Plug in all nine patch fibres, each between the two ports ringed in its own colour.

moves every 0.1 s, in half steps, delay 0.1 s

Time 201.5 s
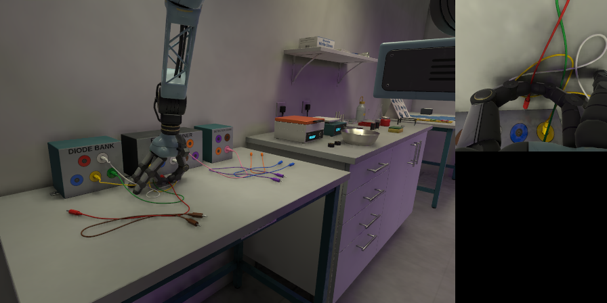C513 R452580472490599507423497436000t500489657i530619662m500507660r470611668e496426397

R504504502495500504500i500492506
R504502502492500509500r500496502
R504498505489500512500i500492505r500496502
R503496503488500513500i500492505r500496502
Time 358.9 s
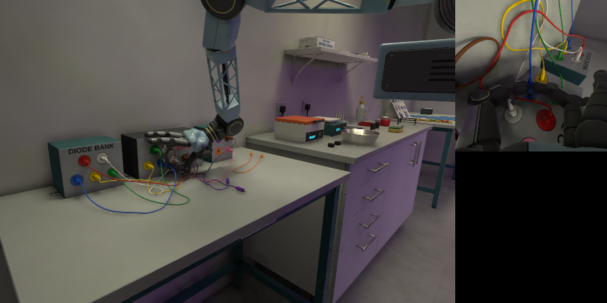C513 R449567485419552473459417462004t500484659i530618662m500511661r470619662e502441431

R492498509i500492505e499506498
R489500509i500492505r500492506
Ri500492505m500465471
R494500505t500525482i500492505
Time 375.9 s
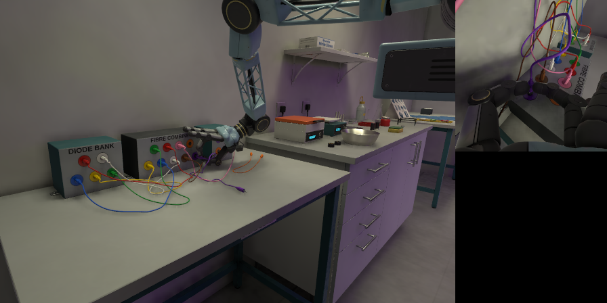C513 R477567513418552474460417461004t500485659i530627655m500512661r470623658e516444456

hold
hold
hold
R500500500499502498500t500503498i500497503m500496498r500501499
Rt500507496i500493506m500490494r500498501
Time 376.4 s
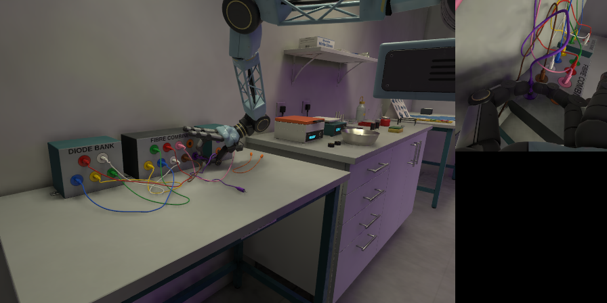C513 R477567513418552474460417461004t500485659i530627655m500512661r470623658e516444456

R500498500499500498500t500511493i500493506m500484490r500495505
Rt500512493i500493506m500482489r500492506
R498500501i500492506r500492506
R497500503t500513492i500492506m500480488r500492506
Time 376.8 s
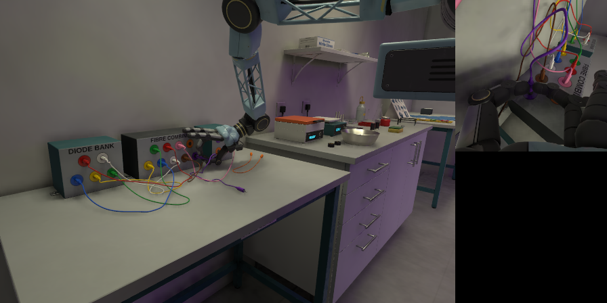C513 R477567513419552474459417462004t500485659i530619661m500512661r470618663e515444456

R495502507t500515490i500492506m500477485
R491502508t500518488i500492505m500474482r500492506
R492502507t500520487i500492505m500471479
Rt500522485i500492505m500469476r500492506
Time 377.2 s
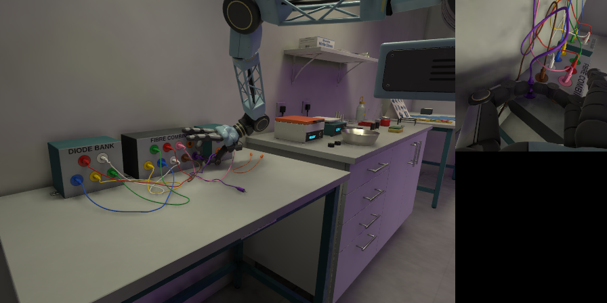C513 R476567514418552474460417461004t500485659i530609669m500512661r470618663e516445457

Rt500524483i500492505m500466473
Ri500492505
Rt500525482r500491507
Ri500513492r500507493
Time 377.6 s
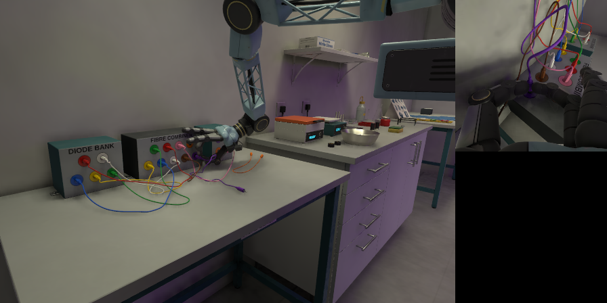C513 R476567514418551474460417461003t500484660i530600674m500511660r470618663e516445457

Rt500526480i500520487m500469476r500512489
R496502501i500519487m500473478r500514487
Ri500514489r500513487
Ri500510491r500505495
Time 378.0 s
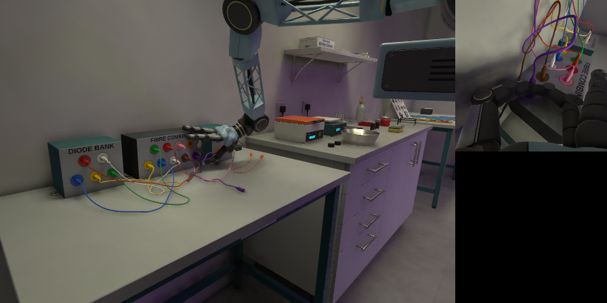C513 R476568514418552474460417461000t500488658i530616664m500504656r470626656e516445457

Rr500498502
Rr500495505
Ri500503497r500495505
hold
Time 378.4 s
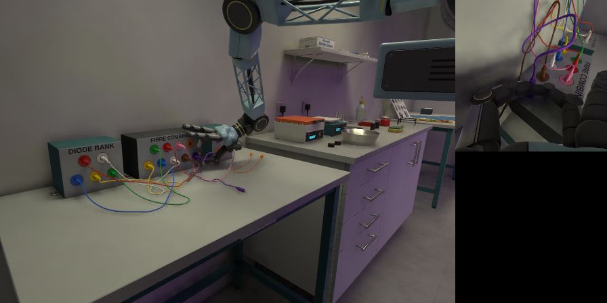C513 R476567514419552474459417462000t500488658i530623658m500504656r470628654e516445457

hold
R499500498501502502500t500498500i500502498m500500501r500498502
R500502500t500495499m500511504
R500502500501504502500t500494499m500512504
R500502500501504502500t500496499
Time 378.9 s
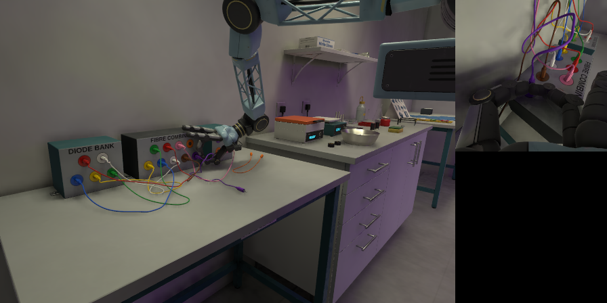C513 R476567514418552475459417462000t500485659i530623658m500505656r470626656e516445457

R500500497i500503497m500509504
R500500494m500507503
R511500485500498500500m500503501
R524500473499496498500m500500499
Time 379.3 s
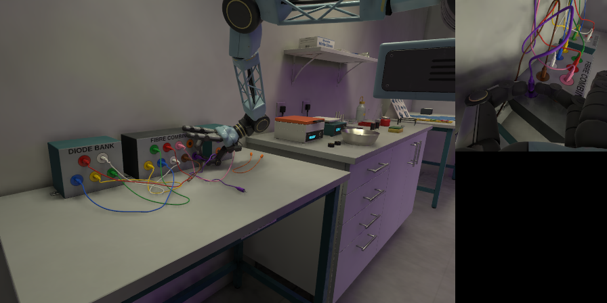C513 R476568514417551477459417462012t500482658i530623659m500517660r470625657e516444456

R528500468500498500500m500498499
R523500469501502502500
R514502480m500499500
hold
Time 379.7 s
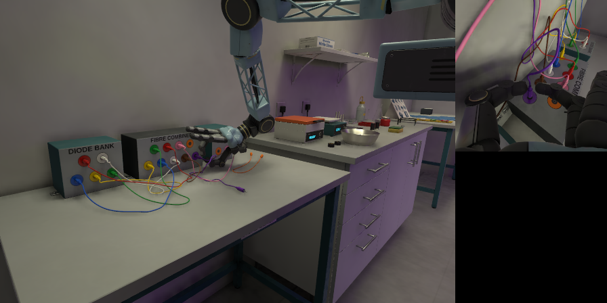C513 R481568508417551477459417461013t500481658i530623659m500517660r470625657e515442455

hold
hold
Rt500502500i500502498m500499500
Rt500505500m500495500
hold
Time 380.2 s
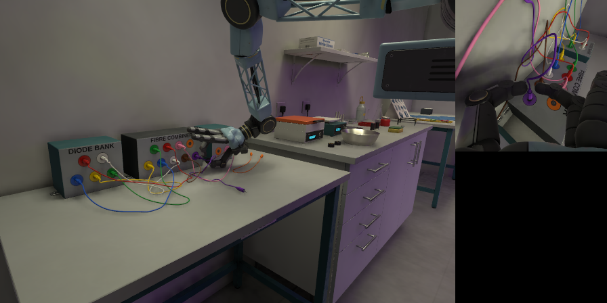C513 R481568507417551477459417461012t500481658i530623659m500517660r470625657e515442455

Rt500504500m500495500
Rt500504500m500495500
Rt500504500m500495500
Rt500504500m500495500
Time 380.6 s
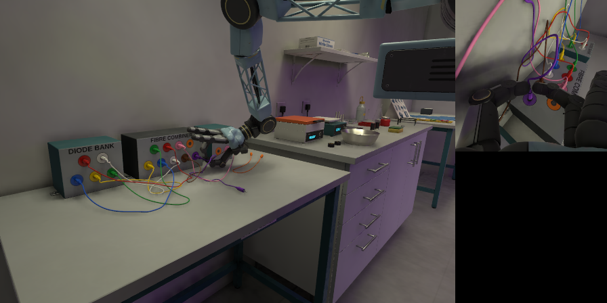C513 R481568507417551477459417461003t500486658i530622660m500512660r470625657e515442455

Rt500504500m500495500
Rt500504500m500495500
R497500505t500505499m500494499
R492500509t500505499
